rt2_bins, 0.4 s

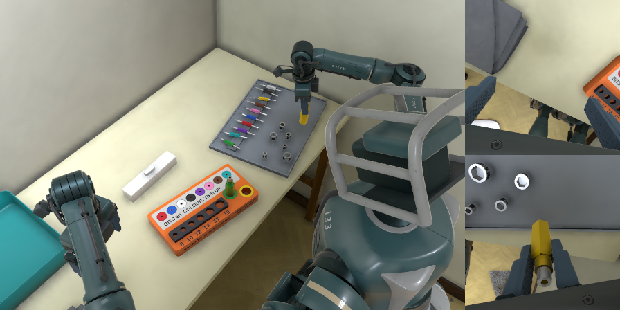R 427 -430 119, -16 -8 -98, 43 -90 0, 23. L 490 351 251, 0 0 -100, 26 -97 0, 110. Base. Camera 7 534 1060, 39 -53 -76, -80 -60 1

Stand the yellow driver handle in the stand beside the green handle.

0 126 200 151 129 128 135 255 128 128 128 128 128 128 0 128 128 128
